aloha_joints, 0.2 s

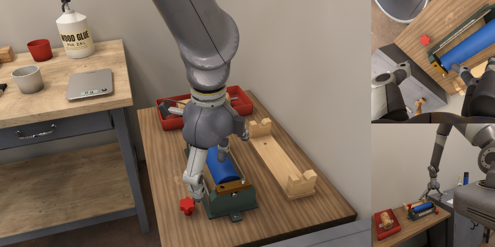R joints 12 39 3 115 -11 30 -58, 540 -74 130, 1 1 -100, 72 70 1, 92, tips 0 -59 176, 30 125 157, 0 57 178, -30 124 157. Torso joints 942. Base. Camera 389 -478 564, 21 79 -58, 95 -30 -7
[0.203, 0.684, 0.053, 2.004, -0.189, 0.516, -1.012, 0.61, 0.000, -0.059, 0.176, 0.030, 0.125, 0.157, 0.000, 0.057, 0.178, -0.030, 0.124, 0.157, 0.942, 0.000, 0.000, 0.000]

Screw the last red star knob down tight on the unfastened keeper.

[0.283, 0.661, 0.149, 2.071, -0.332, 0.492, -1.299, 0.61, 0.000, -0.060, 0.176, 0.030, 0.124, 0.157, 0.000, 0.057, 0.178, -0.030, 0.124, 0.157, 0.942, 0.000, 0.000, 0.000]
